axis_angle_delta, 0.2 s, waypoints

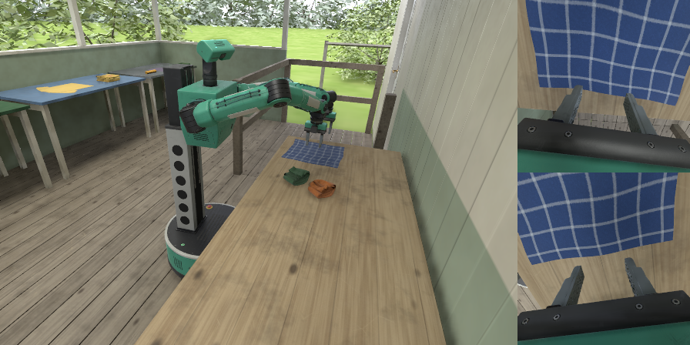R 610 79 910, 0 0 -100, 99 -16 0, 60. L 654 331 904, -1 0 -100, -99 17 1, 60. Base. Camera 649 -1409 1493, -20 86 -47, 97 24 3

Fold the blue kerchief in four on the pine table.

right position: -0.5 0.7 -3.2; rotation: -0.61 0.66 0.44 0.1
left position: -0.6 1.0 -2.9; rotation: 0.58 0.76 0.27 0.1
base: 0.0 0.0 0.0
